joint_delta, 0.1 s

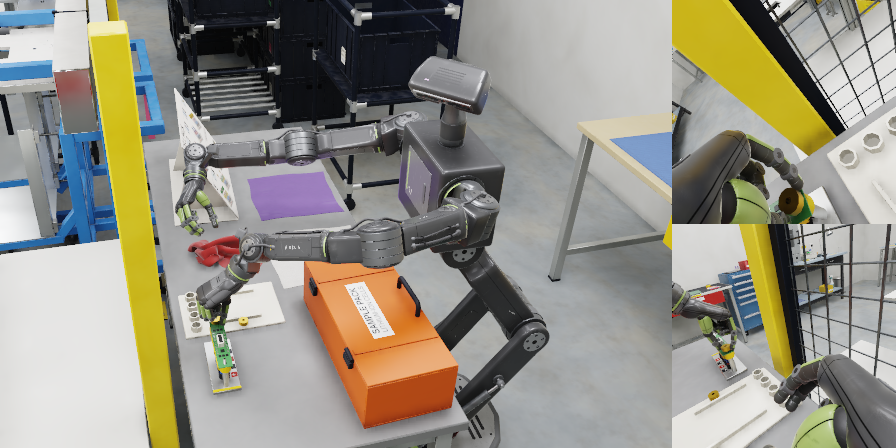R joints 76 17 -42 18 107 -84 -31, 637 -137 142, -39 64 -66, 79 60 12, 40, tips 15 19 125, 24 74 125, 7 74 125, -10 40 66, -22 39 59. L joints 103 29 -119 75 75 -47 59, 656 184 97, -1 -1 -100, -100 -3 1, 3, tips 1 -33 124, 29 -58 125, 7 -45 69, -10 -42 62, -21 -41 56. Torso joints 418. Base. Camera 758 1541 1257, -23 -80 -55, -97 25 3

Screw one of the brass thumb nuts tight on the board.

R499501500502500500501501t500500500m500500500r500500500l500500499 L500500500501499500500505t500504500i500495500m500500500r500500500l500500500 B500500500
